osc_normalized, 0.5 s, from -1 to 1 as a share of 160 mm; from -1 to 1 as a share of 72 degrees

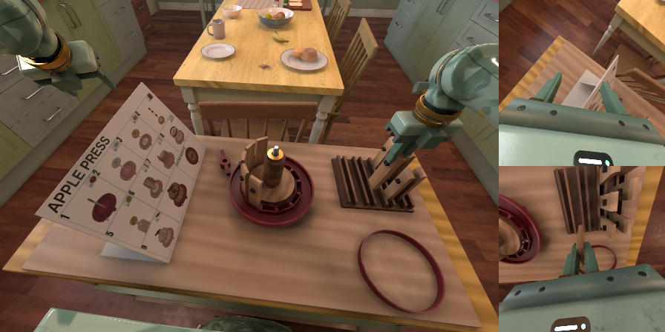R 524 -300 221, 1 0 -100, 14 -99 0, 11. L 557 424 334, 52 24 -82, 43 -90 1, 72. Base. Head 7 52. Camera 161 9 598, 62 7 -78, 12 -99 0

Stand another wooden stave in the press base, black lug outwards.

[-0.133, 0.421, 0.159, 0.003, 0.000, 0.286, 1.00, 0.000, 0.000, 0.000, 0.000, 0.000, 0.000, -0.31, 0.000, 0.000, 0.000, 0.000, 0.000]
